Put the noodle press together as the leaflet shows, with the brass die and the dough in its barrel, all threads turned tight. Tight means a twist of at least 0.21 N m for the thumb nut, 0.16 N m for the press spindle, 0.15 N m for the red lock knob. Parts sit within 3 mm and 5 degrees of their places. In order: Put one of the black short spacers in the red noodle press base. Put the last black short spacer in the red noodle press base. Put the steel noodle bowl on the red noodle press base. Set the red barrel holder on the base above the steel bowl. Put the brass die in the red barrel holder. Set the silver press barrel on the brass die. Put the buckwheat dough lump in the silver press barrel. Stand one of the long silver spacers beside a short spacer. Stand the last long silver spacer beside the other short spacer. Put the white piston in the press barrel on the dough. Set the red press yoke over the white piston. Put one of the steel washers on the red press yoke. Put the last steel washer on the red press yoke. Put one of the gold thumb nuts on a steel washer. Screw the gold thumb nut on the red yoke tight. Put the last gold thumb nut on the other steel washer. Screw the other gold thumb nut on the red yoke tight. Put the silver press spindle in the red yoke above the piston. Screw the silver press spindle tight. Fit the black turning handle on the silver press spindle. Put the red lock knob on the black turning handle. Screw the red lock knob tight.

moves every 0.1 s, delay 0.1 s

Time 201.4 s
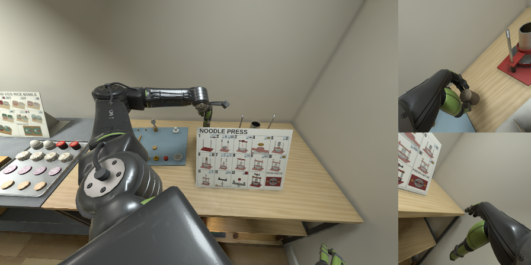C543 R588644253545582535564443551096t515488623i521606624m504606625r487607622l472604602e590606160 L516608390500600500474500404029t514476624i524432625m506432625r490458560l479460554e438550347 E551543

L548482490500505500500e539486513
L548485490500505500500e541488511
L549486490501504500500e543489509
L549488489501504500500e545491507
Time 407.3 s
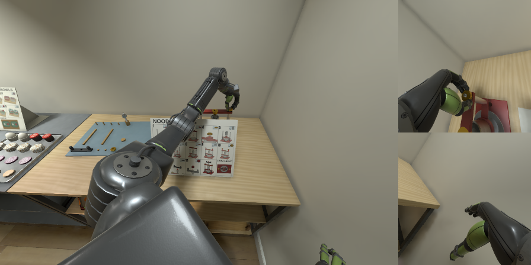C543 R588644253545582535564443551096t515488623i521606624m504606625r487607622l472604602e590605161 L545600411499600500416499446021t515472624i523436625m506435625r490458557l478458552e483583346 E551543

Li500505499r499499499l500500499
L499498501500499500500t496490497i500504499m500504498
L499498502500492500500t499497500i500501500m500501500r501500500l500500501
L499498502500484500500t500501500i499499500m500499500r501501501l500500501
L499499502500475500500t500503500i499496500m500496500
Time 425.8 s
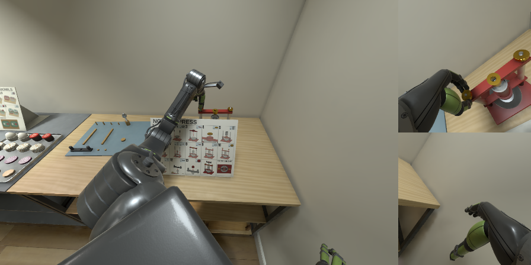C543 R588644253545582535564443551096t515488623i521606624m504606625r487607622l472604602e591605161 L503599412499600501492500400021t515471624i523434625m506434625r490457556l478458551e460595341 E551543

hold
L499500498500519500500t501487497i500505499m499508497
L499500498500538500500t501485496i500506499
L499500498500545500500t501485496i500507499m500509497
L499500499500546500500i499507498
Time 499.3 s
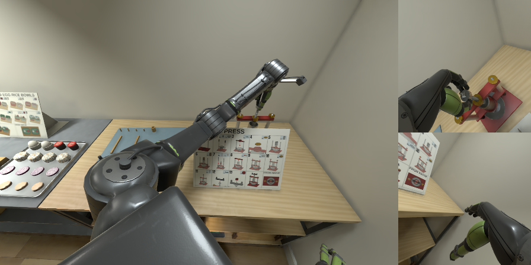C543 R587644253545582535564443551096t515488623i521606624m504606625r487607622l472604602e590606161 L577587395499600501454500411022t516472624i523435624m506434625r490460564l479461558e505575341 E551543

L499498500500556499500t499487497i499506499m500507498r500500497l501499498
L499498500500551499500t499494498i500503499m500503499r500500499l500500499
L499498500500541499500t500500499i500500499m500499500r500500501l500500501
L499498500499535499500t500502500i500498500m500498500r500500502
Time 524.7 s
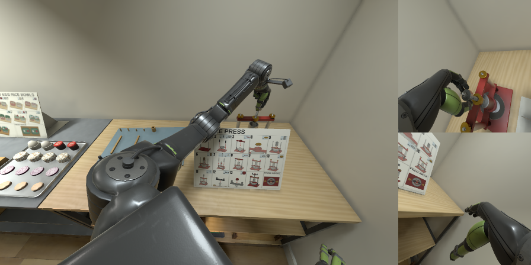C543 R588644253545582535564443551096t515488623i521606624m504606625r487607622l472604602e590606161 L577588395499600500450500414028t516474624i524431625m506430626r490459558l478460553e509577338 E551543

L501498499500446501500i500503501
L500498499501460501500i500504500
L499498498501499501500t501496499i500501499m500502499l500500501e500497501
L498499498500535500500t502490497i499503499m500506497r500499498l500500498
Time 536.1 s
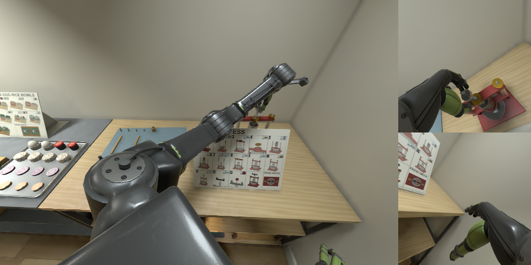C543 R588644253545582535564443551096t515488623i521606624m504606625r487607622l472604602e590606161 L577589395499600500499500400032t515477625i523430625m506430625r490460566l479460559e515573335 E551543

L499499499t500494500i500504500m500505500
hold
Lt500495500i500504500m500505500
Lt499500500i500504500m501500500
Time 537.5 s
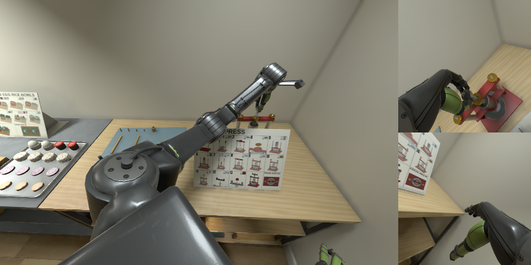C543 R588644253545582535564443551096t515488623i521606624m504606625r487607622l472604602e590606160 L577590395499600501457500410019t522470624i524435625m505437625r490460559l479461554e509577338 E551543

L501498499500527499500r500499497l500499498
L500499498500489500500t492474490l500499498
Lt490474490m500510496
Lr499499499l500499499
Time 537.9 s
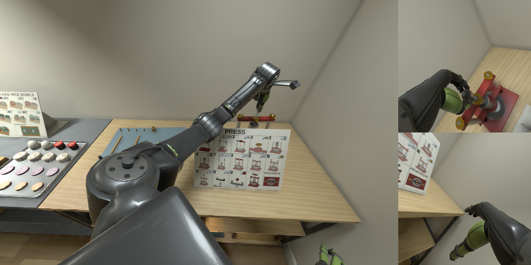C543 R588644253545582535564443551096t515488623i521606624m504606625r487607622l472604602e590606161 L577590395499600501461500408020t519470624i524435625m505435625r490459557l479460552e509577338 E551543

L500499500500500500500
L499499500
L499499500500503500500i498513496m501512495r500499499l500499499
L499499500500508500500
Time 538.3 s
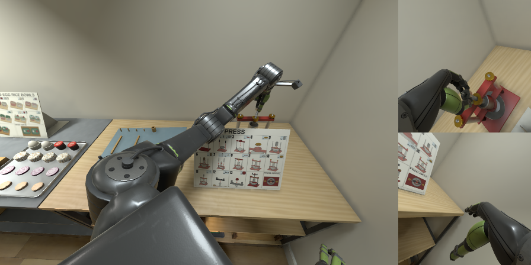C543 R588644253545582535564443551096t515488623i521606624m504606625r487607622l472604602e590606161 L577590395499600501460500408019t519470624i524435625m505436625r490458556l478458551e509577338 E551543

L499499500500509500500
Lt493474490r500499500
hold
hold
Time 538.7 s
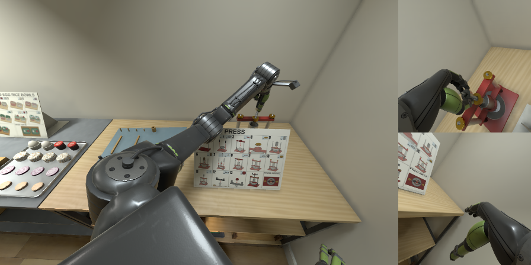C543 R588644253545582535564443551096t515488623i521606624m504606625r487607622l472604602e590606161 L577590395499600501453500412021t521471625i524435625m505436625r490457556l478458551e508577339 E551543

Lt495486496i499507498m500506498
Lt501500500i500501500m500501500
Lt500502500i500498500m500498500
Lt499504500i500496500m500495500
Lt497507500i500492500m500492500r500501502l500501501
Lt495507500i500495500m501493500r500501503l501503503
Lt496504500m501497500r500502506l500501503
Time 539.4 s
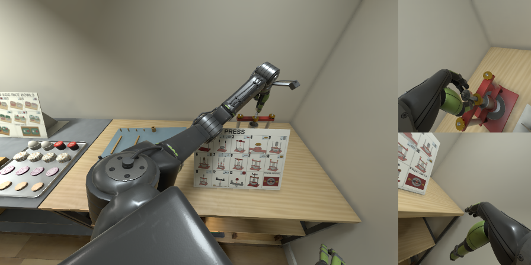C543 R588644253545582535564443551096t515488623i521606624m504606625r487607622l472604602e590606161 L577590395499600501453500412035t519478625i524428625m505428625r490458558l478459552e507577339 E551543

Lt497501500r500501504l500500504
L499492499l501501505
L499480499r500500502l501500503
L495469501t499501500i500499500m500499500l500500502
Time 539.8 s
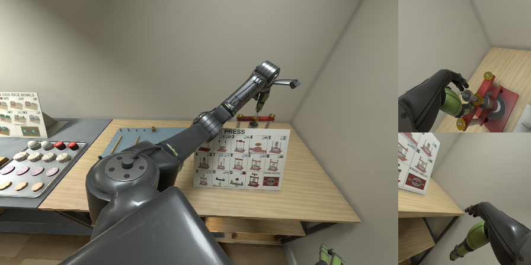C543 R588644253545582535564443551096t515488623i521606624m504606625r487607622l472604602e590606160 L576584395499600501453500412036t516479625i524428625m506428625r490459563l479460557e508575339 E551543

L487463505r500500502l500500502
L475472513r500500502
L463490520
L455504525r500501501
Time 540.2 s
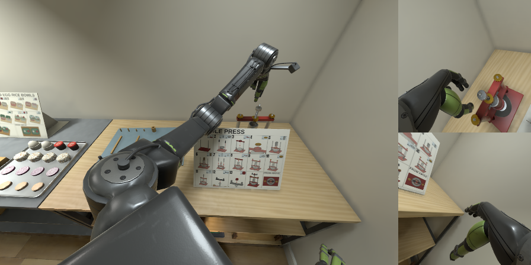C543 R588644253545582535564443551096t515488623i521606624m504606625r487607622l472604602e590606161 L567576400499600501453500412038t515480625i524427625m506427625r490459565l478460559e504571343 E551543

L452508526r500501501
L452508524
L452508521
L451509517
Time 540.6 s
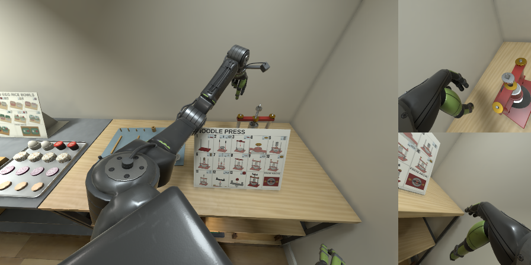C543 R588644253545582535564443551096t515488623i521606624m504606625r487607622l472604602e590606160 L546580411499600501453500412038t515480625i524427625m506427625r490460566l478460559e490575347 E551543

L450510513500499500500
L449511508500498500500
L449513504500497500500
L449514499500497500500e456514496
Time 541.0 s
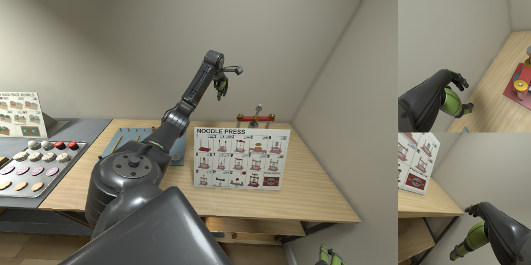C543 R588644253545582535564443551096t515488623i521606624m504606625r487607622l472604602e590606160 L522586416499600501455500410038t515480625i524427625m506427625r490460566l478460559e474582348 E551543

L449514495500496500500
L450514491500496500500
L451516487499496500500
L451516486499496500500
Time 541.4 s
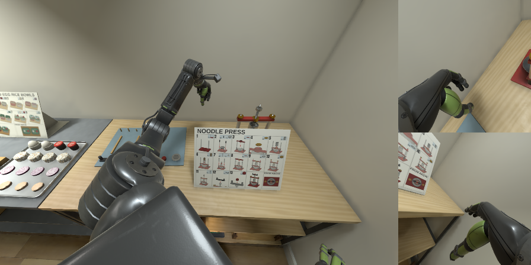C543 R588645253545582535564443551096t515488623i521606624m504606625r487607622l472604602e591606160 L503593413499600501460501408038t515480625i524427625m506427625r490460566l478460559e453588343 E551543

L451515486499496500500
L451515486499495500500
L450516486500495501500e475520476
L450517485500496501500e481522474
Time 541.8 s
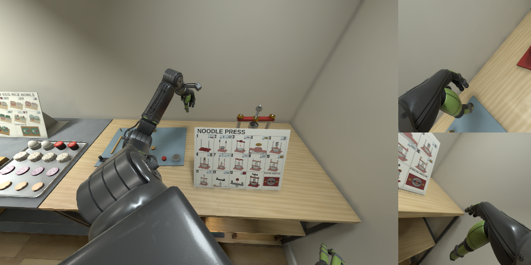C543 R588644253545582535564443551096t515488623i521606624m504606625r487607622l472604602e591606161 L482599408500600502466501406038t515480625i524427625m506427625r490460566l478460559e439596333 E551543

L451517485499496500500
L451517485499495500500
L451518484499495501500
L452517483499496501500
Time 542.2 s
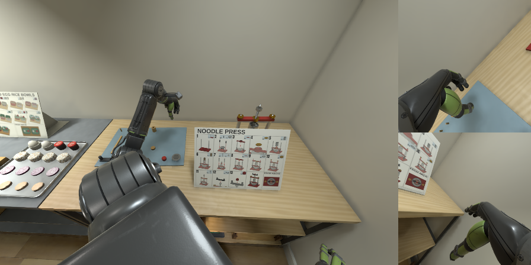C543 R588645253545582535564443551096t515488623i521606624m504606625r487607622l472604602e591606161 L458608401500600501473501404038t515480625i524427625m506427625r490460566l478460559e432604322 E551543

L452517482499496501500
L452517481500495501500
L453517481500495500500
L454516480499496500500
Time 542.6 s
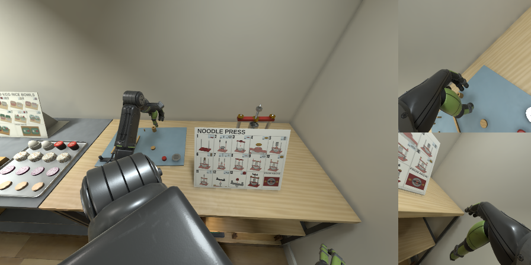C543 R588644253545582535564443551096t515488623i521606624m504606625r487607622l472604602e591606161 L440615394500600501478501402038t515480625i524427625m506427625r490460566l478460559e428611310 E551543

L454516479499496501500
L455516479500495501500
L455516479500495501500
L454516478500496500500
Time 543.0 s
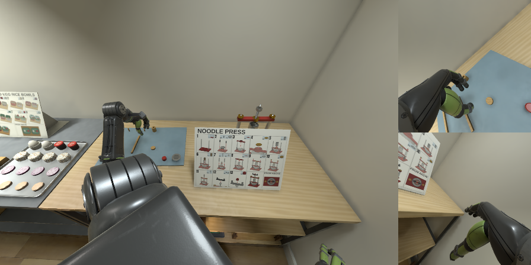C543 R588644253546582535564443551096t515488623i521606624m504606625r487607622l472604602e591606161 L420622386500600501485501401038t515480625i524427625m506427625r490460566l478460559e424614299 E551543

L454516478500496500500
L455516478500496501500
L456516478500496501500
L455516478499495500500
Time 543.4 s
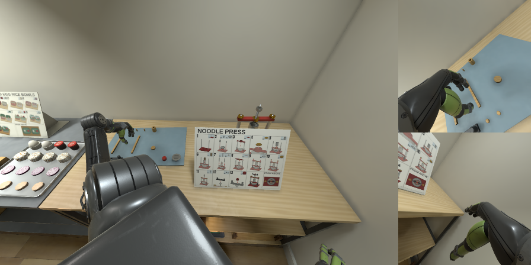C543 R588644254546582535564443551096t515488623i521606624m504606625r487607622l472604602e591606161 L399630377500600501491501400038t515480625i524427625m506427625r490460566l478460559e421614291 E551543

L455516479499495500500
L456516479500496501500
L459515480500496501500
L468514484500497501500
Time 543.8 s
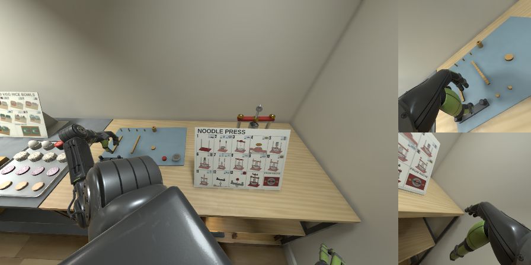C543 R588644254546582535564443551096t515488623i521606624m504606625r487607622l472604602e591606161 L378638367500600500498500400038t515480625i524427625m506427625r490460566l478460559e417612286 E551543

L481514490500498501500
L492511495
L498505499
L501500500e503503503
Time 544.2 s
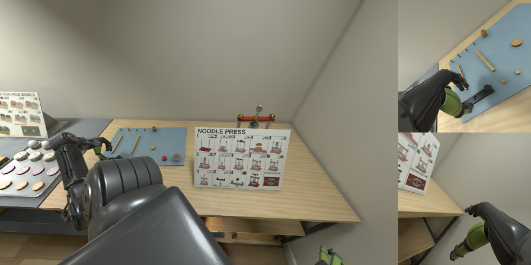C543 R588644254546582535564443551096t515488623i521606624m504606625r487607622l472604602e591606161 L374643366500600500499500400038t515480625i524427625m506427625r490460566l478460559e417611285 E551543

Le503503503
hold
hold
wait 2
L503498501
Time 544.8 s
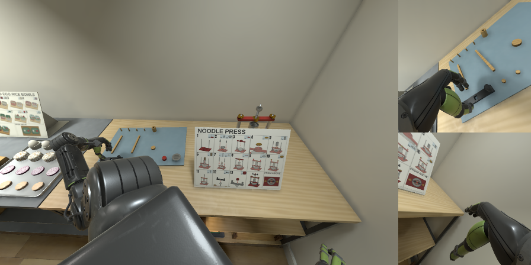C543 R588644254546582535564443551096t515488623i521606624m504606625r487607622l472604602e591606161 L374642366500600500499500400038t515480625i524427625m506427625r490460566l478460559e418612285 E551543

L504498501
hold
hold
L502507500
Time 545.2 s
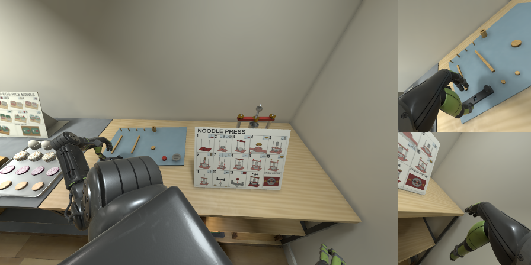C543 R588644254546582535564443551096t515488623i521606624m504606625r487607622l472604602e591606161 L375642366500600500499500400038t515480625i524427625m506427625r490460566l478460559e418612286 E551543

L502516500501499500500
L502522499
L501524499500500500500
L501519500
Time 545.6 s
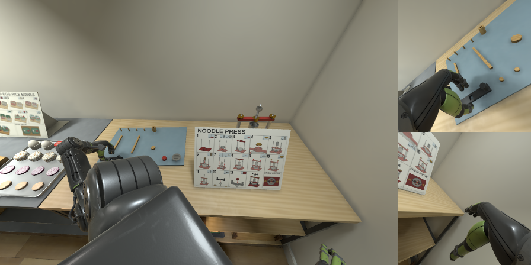C543 R588644254546582535564443551096t515488623i521606624m504606625r487607622l472604602e591606161 L375651366500600500500500400038t515480625i524427625m506427625r490460566l478460559e420614285 E551543

L501513500
L501506500
hold
Lt500487500i499512500m500512500
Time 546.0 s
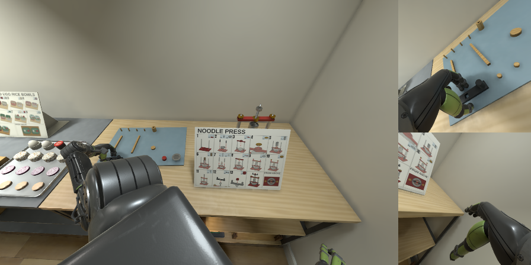C542 R588644254546582535564443551096t515488623i521606624m504606625r487607622l472604602e591606161 L375655366500600501499501400038t515480625i524427625m506427625r490460566l478460559e421615286 E551543

hold
Lt500486499i500512500m500512500
L501501500t500495499i500502500m500501500
Lt501490497i499503499m500502498r500500499l501500499
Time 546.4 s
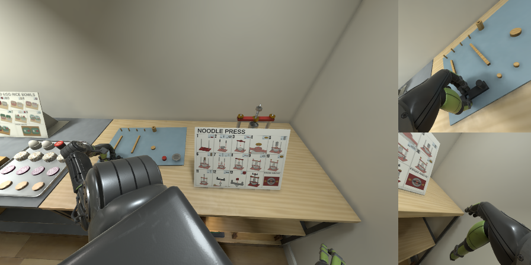C542 R588644254546582535564443551096t515488623i521606624m504606625r487607622l472604602e591606161 L375654366500600500499500400019t515472625i524438626m506438626r490460566l478460559e421615286 E551543

Lt502483495i499505498m500505497r500500497l501500497
Lt502481494i499507497m500507497
Li499509497m500509497r500500497l500500497
Lr500500497
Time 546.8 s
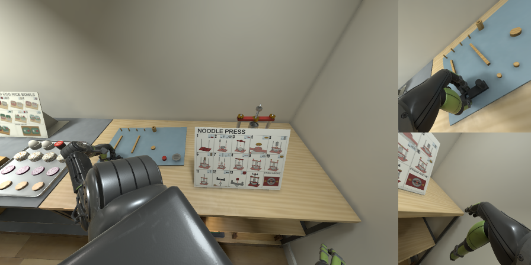C542 R588644254546582535564443551096t515488623i521606624m504606625r487607622l472604602e591606161 L375655366500600500499500400017t515470624i524438625m506438625r490460562l479460556e421615286 E551543

Ll500500498
Lr500500497l501499498
hold
Lr500499497l500499498
L502494500
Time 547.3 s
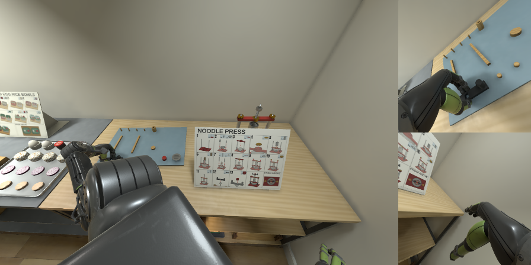C542 R588644254546582535564443551096t515488623i521606624m504606625r487607622l472604602e591606161 L375655366500600501499501400017t515470624i524438625m507438625r490460558l479459553e421615286 E551543

L503481501
L511470508r499499499l500499498
L524467518
L534469526
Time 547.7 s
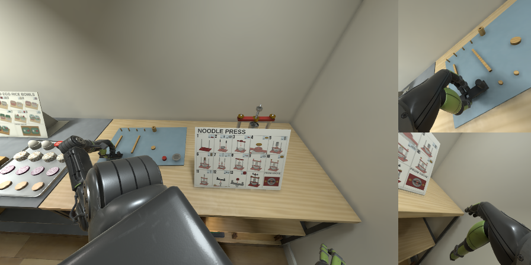C543 R588644254546582535564443551096t515488623i521606624m504606625r487607622l472604602e591606161 L380645370500600501500501400017t515470624i524438625m507438625r490459557l478458551e420614286 E551543

L538471529500501500500r500498499
L539473530
L539474530
L539473530
